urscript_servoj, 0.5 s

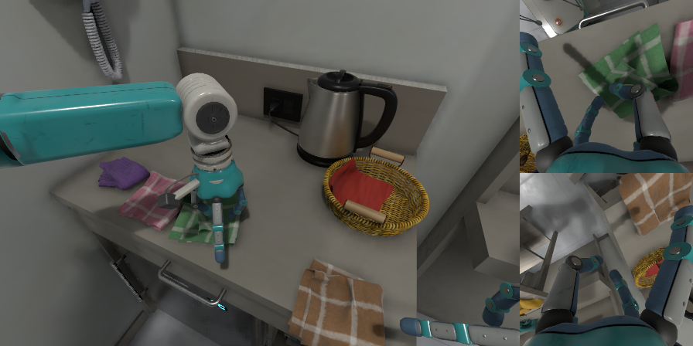R joints 82 40 -131 133 -160 63 -47, 288 -207 237, 34 4 -94, 94 9 34, 18, tips 0 -15 123, 96 0 109, 0 16 123, -96 0 109. L joints 38 24 -54 80 45 -85 -20, 431 150 173, -1 -1 -100, -31 95 0, 16, tips 0 15 123, 96 0 108, 0 -14 123, -93 0 111. Torso joints 561. Base. Head 13 41. Camera 158 18 533, 73 16 -66, 22 -98 0
servoj([1.4247, 0.7038, -2.2869, 2.3241, -2.7864, 1.1078, -0.8267]) # right
rq_move(219) # right
set_thumb([0.000, -0.015, 0.123]) # right
set_index([0.096, 0.000, 0.109]) # right
set_middle([0.000, 0.016, 0.123]) # right
set_ring([-0.096, 0.000, 0.109]) # right
servoj([0.6672, 0.4185, -0.9456, 1.4048, 0.7873, -1.4851, -0.3519]) # left
rq_move(223) # left
set_thumb([0.000, 0.015, 0.123]) # left
set_index([0.096, 0.000, 0.108]) # left
set_middle([0.000, -0.014, 0.123]) # left
set_ring([-0.093, 0.000, 0.111]) # left
set_torso([0.561])
set_base([0.000, 0.000, 0.0000])
set_head([0.2185, 0.7212])

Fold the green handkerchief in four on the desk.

rq_move(218) # right
set_index([0.096, 0.000, 0.108]) # right
servoj([0.6585, 0.4048, -0.9484, 1.3787, 0.7676, -1.4641, -0.3292]) # left
rq_move(222) # left
set_index([0.097, 0.000, 0.109]) # left
set_middle([0.000, -0.015, 0.123]) # left
set_ring([-0.096, 0.000, 0.108]) # left
set_base([0.000, 0.000, 0.0001])
set_head([0.2207, 0.7221])
